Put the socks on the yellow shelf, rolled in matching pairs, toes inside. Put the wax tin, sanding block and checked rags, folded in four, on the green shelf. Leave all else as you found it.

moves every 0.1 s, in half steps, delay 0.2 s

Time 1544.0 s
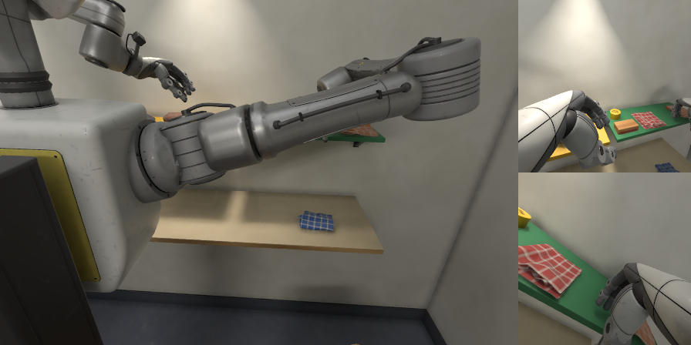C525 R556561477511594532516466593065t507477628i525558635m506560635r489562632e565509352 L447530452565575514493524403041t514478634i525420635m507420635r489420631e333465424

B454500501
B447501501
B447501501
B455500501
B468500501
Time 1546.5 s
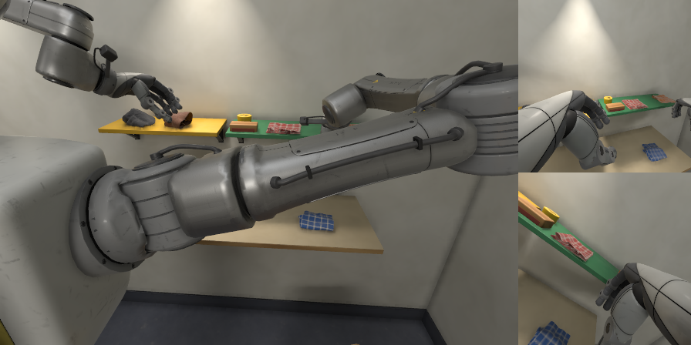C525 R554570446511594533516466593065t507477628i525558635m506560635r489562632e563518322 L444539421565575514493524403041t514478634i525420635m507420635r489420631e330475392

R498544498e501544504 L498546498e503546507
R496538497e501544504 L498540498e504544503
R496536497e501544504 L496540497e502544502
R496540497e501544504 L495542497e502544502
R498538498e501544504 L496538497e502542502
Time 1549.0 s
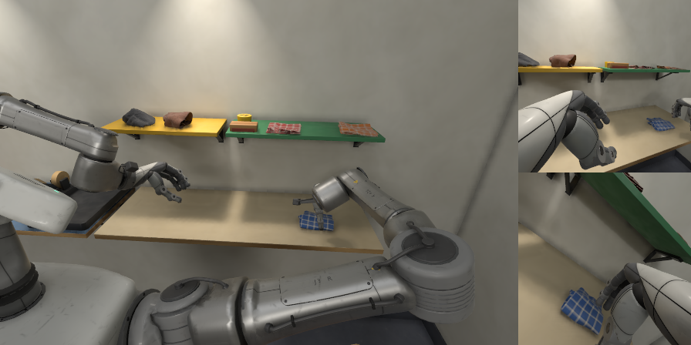C525 R554628445511594533516466593065t507477628i525558635m506560635r489562632e563575322 L444597420565575514493524403041t514478634i525420635m507420635r489420631e331532393

R498520498e500532502 L496520499e498530498
R498510498e502518502 L498510498e500518500
hold
L498502498
hold
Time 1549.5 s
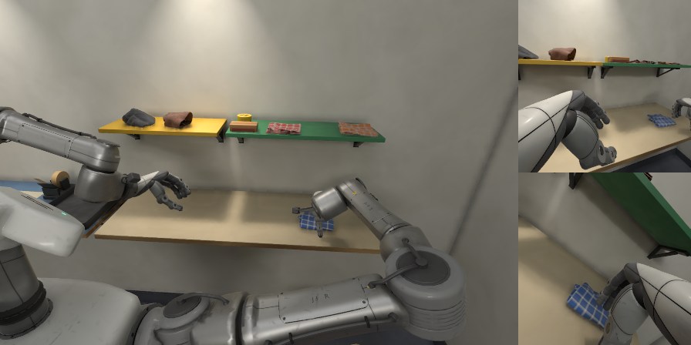C525 R554633445511594533516466593065t507477628i525558635m506560635r489562632e563581321 L444602421565575514493524403041t514478634i525420635m507420635r489420631e330538392

hold
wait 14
R496496499
hold
hold
Re501502504
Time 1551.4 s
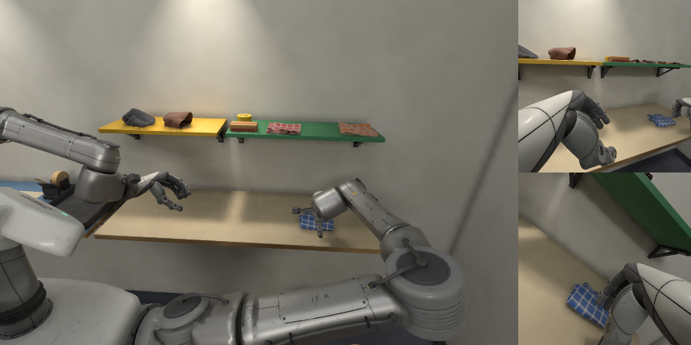C525 R553633446511594533516466593065t507477628i525558635m506560635r489562632e563581322 L444602421565575514493524403041t514478634i525420635m507420635r489420631e330538392

Re501502504
Re514550501
Re524590501
Re533634501
Re538676496
Re535700487
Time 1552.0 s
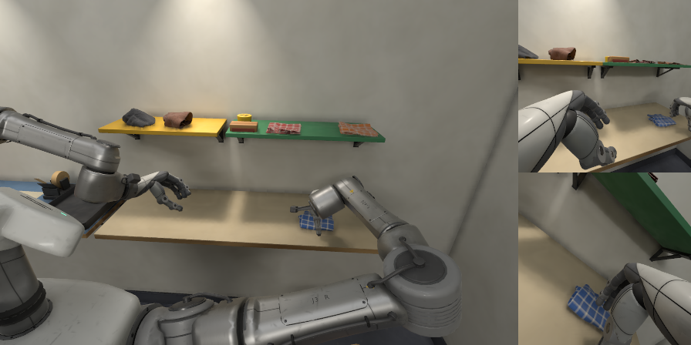C525 R550633449512594532512467594065t507477628i525558635m506560635r489562632e564585326 L444602421565575514493524403041t514478634i525420635m507420635r489420631e330538392

Re528708485
Re511698496
Re497648516
Re492574527
R491496502
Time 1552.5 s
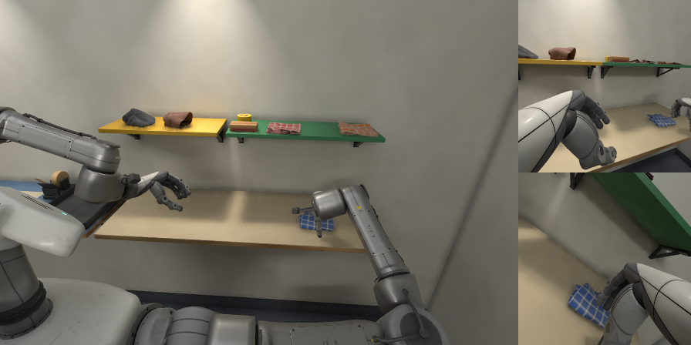C525 R554633445510594533516466593065t507478628i525558635m506560635r489562632e568624327 L445602420565575514493524403041t514478634i525420635m507420635r489420631e330537392

hold
hold
hold
R500500502498500500500t503519506i500517501m500519501r500520500
R499502504496500501500t505533506i501529500m500524500r500526500
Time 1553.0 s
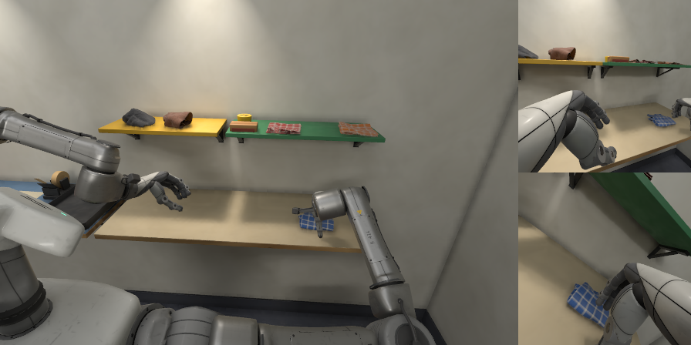C525 R554633445511594533516466593065t507478628i525558635m506560635r489562632e567627329 L444602420565575514493524403041t514478634i525420635m507420635r489420631e330538392

R499504504493502503500i500526500m500521500
R501506504493502505500t503519500i499516499m500515499r500512499
R503508507491502504500t501507500
R505508507491502506500
R503510507489502506500t500501500m500501500
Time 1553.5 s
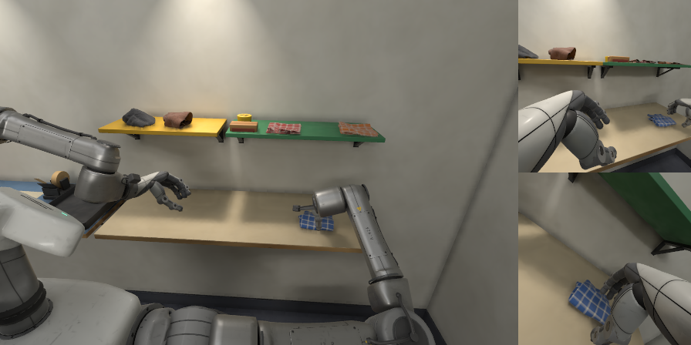C525 R554635447509596526518472594060t512512634i525588635m507588635r488589631e567626332 L444602421565575514493524403041t514478634i525420635m507420635r489420631e330538392

R502512509489502506500t500501500
R502510509491502504500
R502510509491502504500
R502510509489502504500
R500512510489502504500
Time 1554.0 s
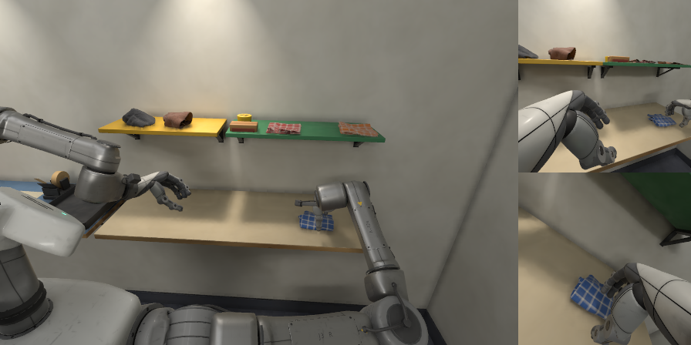C525 R555639449504599517521483596059t512513634i525588635m507589635r488589631e566625338 L444602421565575514493524403041t514478634i525420635m507420635r489420631e330538392

R500512510491502502500
R501512513492504500500
R499512512492502500500
R499514512493502503500
R500514510493502503500
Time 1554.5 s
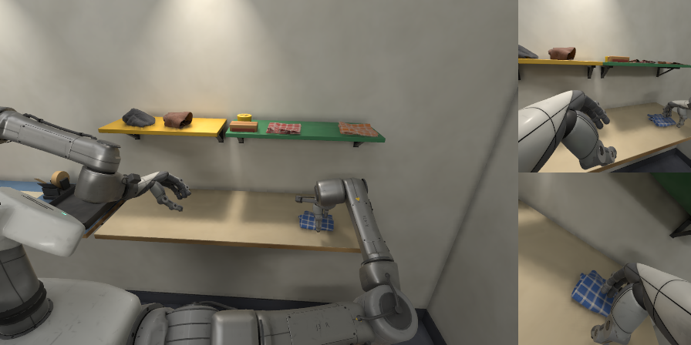C525 R556643452502600507523492597059t512513634i525588635m507589635r488589631e565625345 L444602421565575514493524403041t514478634i525420635m507420635r489420631e330538392

R498512508
R498514502496500499500
R498514500
R498514498
R498514498500500502500
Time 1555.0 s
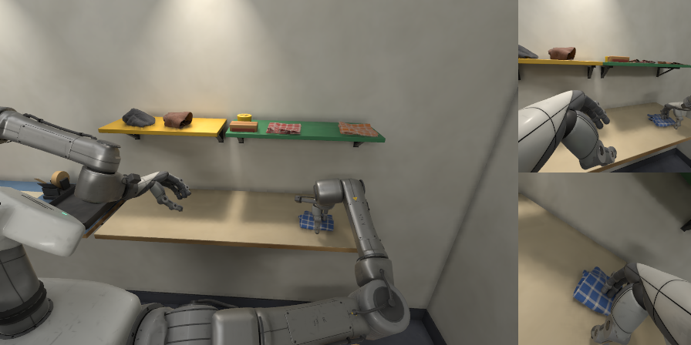C525 R556647454501600503524497597059t512513634i525588635m507589635r488589631e564626348 L444602421565575514493524403041t514478634i525420635m507420635r489420631e330538392

R498512498
R498508500498500500500
R498504500
hold
R498498498
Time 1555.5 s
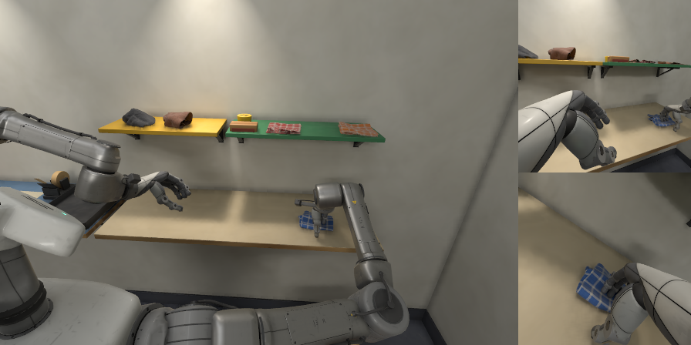C525 R556651454501600502524498597059t512513634i525588635m507589635r488589631e564627348 L444602421565575514493524403041t514478634i525420635m507420635r489420631e330538392

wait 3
R499498496
R497498493
R498498491e498512500
R498500489e498512498
R497500485e502502490
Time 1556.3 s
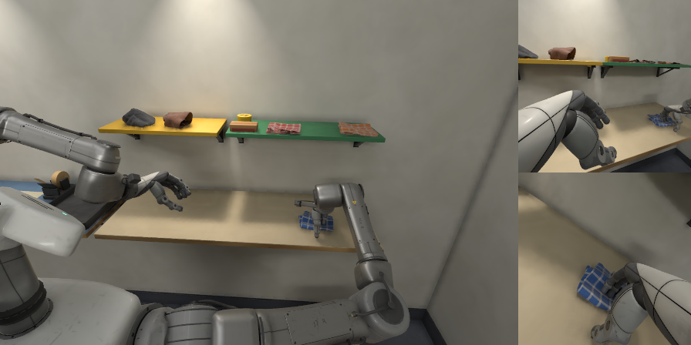C525 R556651453501600502524498597059t512513634i525588635m507589635r488589631e564628347 L444602421565575514493524403041t514478634i525420635m507420635r489420631e330538392

R496498479
R495498474
R496498472m499500501
R496498471
R496498469
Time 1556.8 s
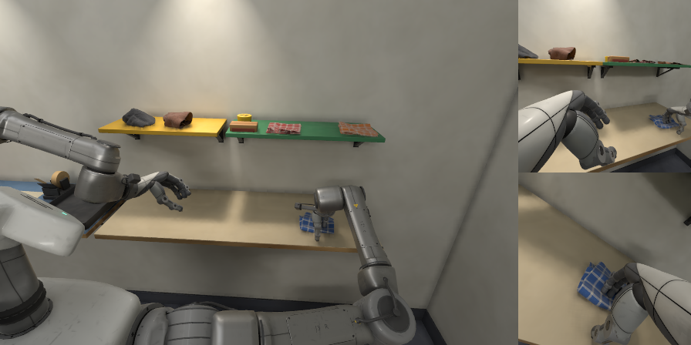C525 R556651449501600502524498597059t512513634i525589635m507589635r488589631e565627343 L444602421565575514493524403041t514478634i525420635m507420635r489420631e330538392

R496498469m500499500
R498498473
R496498479
R497498485
R498498489m501499500
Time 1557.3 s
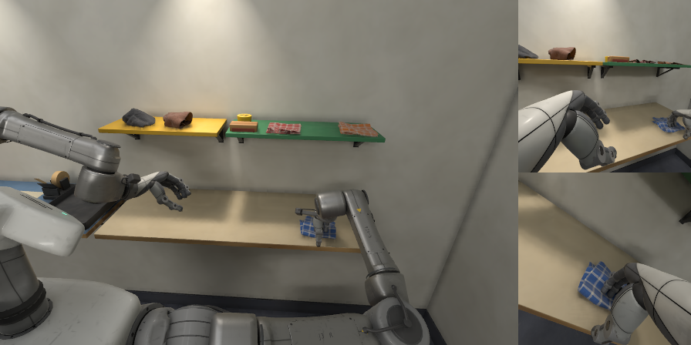C525 R555651441501600502524498597060t512513634i525588635m506589636r488589631e567625335 L444602421565575514493524403041t514478634i525420635m507420635r489420631e330538392

hold
R498498498
Rm500499499
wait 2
R498498498
hold
R500498498
hold
Rm500500501
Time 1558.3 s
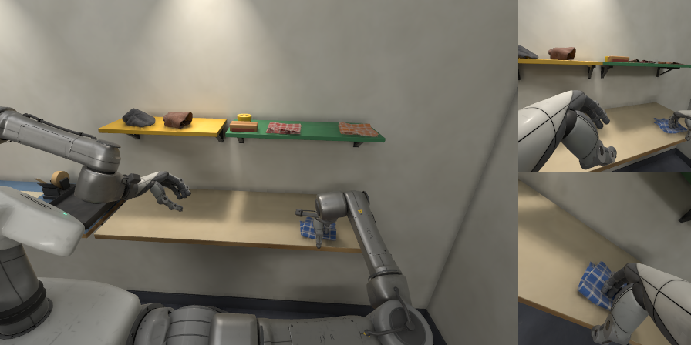C525 R555651440501600502524498597059t512513634i525588635m507588635r488589631e567624333 L444602421565575514493524403041t514478634i525420635m507420635r489420631e330538392

hold
R497500493502500498500
R497500487506500499500
R498502481511500498500m499500500
R497504477513500497500
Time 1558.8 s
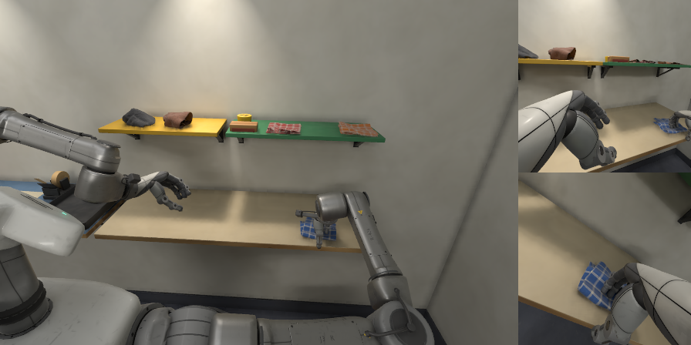C525 R555651440501600503524497597059t512513634i525588635m507589636r488589631e567624333 L444602421565575514493524403041t514478634i525420635m507420635r489420631e330538392

R496506472515500497500
R494506470517500495500
R496506472517500495500
R495506474515500495500
R495506476515500495500m501498500
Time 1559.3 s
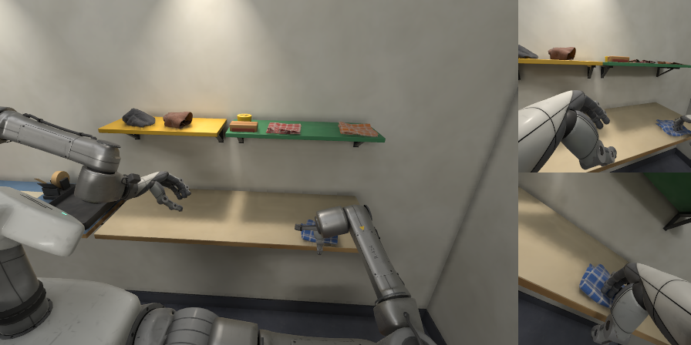C525 R555653433505598519524481595060t512513634i525588635m506589636r488589631e567629318 L444602420565575514493524403041t514478634i525420635m507420635r489420631e330538392

R496506479517500495500
R496506479517500495500
R496506479517500495500
R498506481517500495500
R497508483519500496500m500499499
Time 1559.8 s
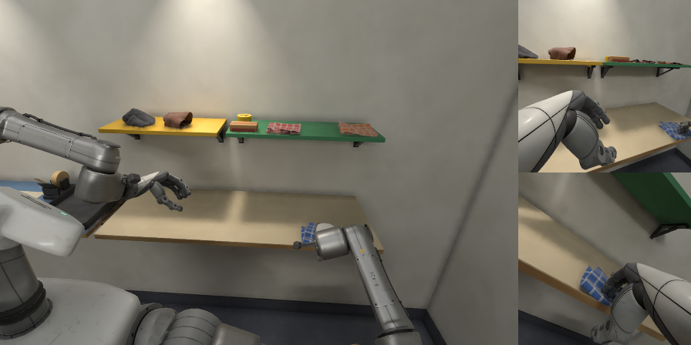C525 R554654429508594533523466591059t512513634i525588635m507589636r488589631e565636309 L444602421565575514493524403041t514478634i525420635m507420635r489420631e330538392

R497508487519500496500e487524463
R498506489519500496500e489512465
R498506491519500496500e488514471
R497506495520500494500m499499500e487518473
R498508498522500494500e485526474
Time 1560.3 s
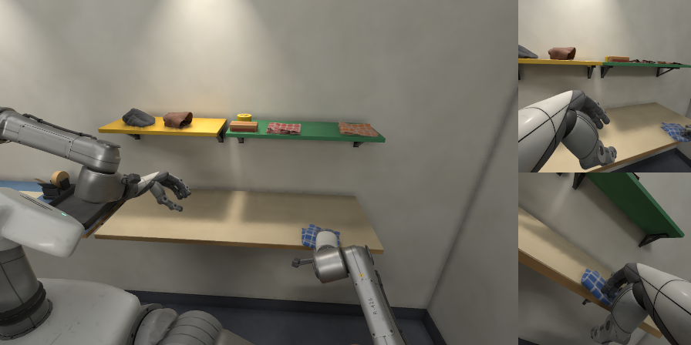C525 R554656426512586550521448583059t512513634i525588635m507589635r488589631e561646297 L444602421565575514493524403041t514478634i525420635m507420635r489420631e330538392

R498508498522500494500e478540477
R497506495519500496500m500500501
R499504496517500495500
R498504498511500496500
hold
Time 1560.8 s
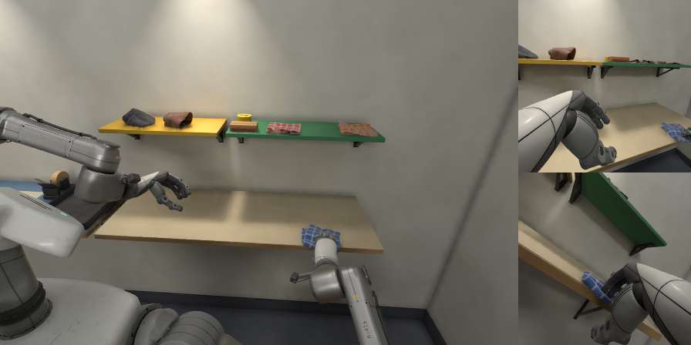C525 R555658426516574565518433572059t512513634i524588635m506589636r488589631e555655291 L444602421565575514493524403041t514478634i525420635m507420635r489420631e330538392

R498498500
hold
hold
R499498496
R497500493m501500499
R498500491
